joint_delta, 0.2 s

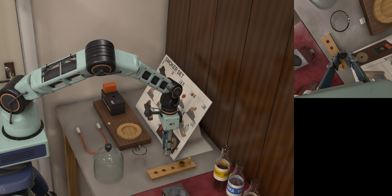R joints 39 53 38 91 -41 50 -155, 561 -132 90, 0 -2 -100, 18 98 -2, 27. Torso joints 409. Base. Camera -76 -1353 1261, 34 76 -56, 92 -38 3

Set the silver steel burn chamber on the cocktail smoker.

R473472524548487499479492 B500500500
